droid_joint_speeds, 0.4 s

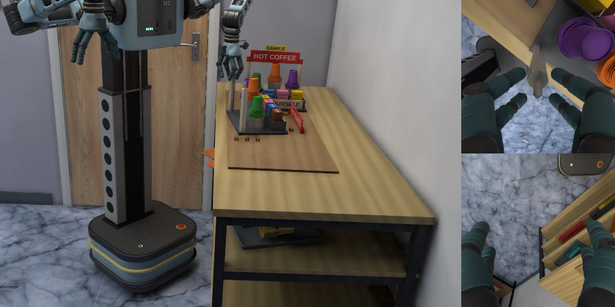R joints -49 80 75 124 99 -115 -63, 319 -412 308, 0 0 -100, 0 100 0, 112, tips 19 -66 131, 19 66 131, -19 66 131, -19 -66 131. L joints -43 136 37 134 -75 58 64, 345 179 174, -1 0 -100, 99 -10 -1, 29, tips 19 23 131, 19 -23 131, -19 -22 131, -19 22 131. Torso joints 778. Base. Camera 1597 -1224 619, -61 70 -39, 74 67 6

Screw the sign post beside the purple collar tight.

[0.00, 0.00, 0.00, 0.00, 0.00, 0.00, 0.00, 0.00, 0.000, 0.000, 0.000, 0.000, 0.000, 0.000, 0.000, 0.000, 0.000, 0.000, 0.000, 0.000, 0.01, -0.02, -0.05, -0.10, 0.03, 0.01, 2.03, 0.74, 0.000, 0.000, 0.000, 0.000, 0.000, 0.000, 0.000, 0.000, 0.000, 0.000, 0.000, 0.000, 0.000, 0.000, 0.000, 0.000]
